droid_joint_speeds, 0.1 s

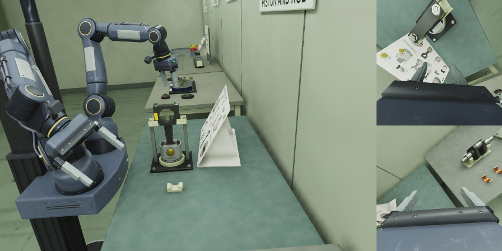R joints 57 -42 -6 136 38 42 126, 253 -397 325, 73 -18 -66, -46 -84 -29, 110. L joints -7 -1 6 103 -26 76 -119, 386 249 349, 16 8 -98, -69 73 -5, 60. Torso joints 494. Base. Camera 472 -968 631, -2 93 -37, 100 -1 -8

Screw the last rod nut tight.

[0.00, -0.01, 0.00, 0.00, 0.00, 0.01, 0.00, 0.00, 0.28, -0.36, -0.35, 0.37, -0.13, -0.53, -0.51, 0.45, 0.000, 0.000, 0.000, 0.00]
